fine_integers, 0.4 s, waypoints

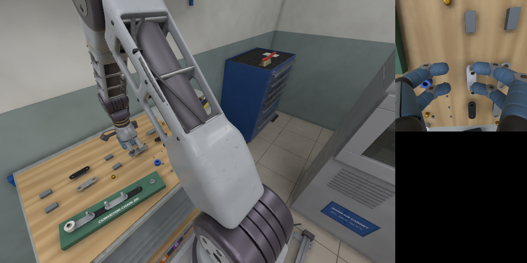R 791 -46 78, 0 0 -100, 100 -4 0, 34, tips 18 -25 131, 18 25 130, -18 25 130, -18 -25 131. Base. Camera 242 127 604, 51 -57 -65, -74 -67 0
79095,-4633,7815,22683,21709,64,3365,1843,-2510,13074,1842,2455,13040,-1842,2451,13030,-1842,-2499,13100,0,0,0

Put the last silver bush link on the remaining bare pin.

81198,-9313,5213,22339,21947,28,3321,1843,-2477,13075,1842,2465,13031,-1842,2440,13084,-1842,-2440,13098,1,95,1
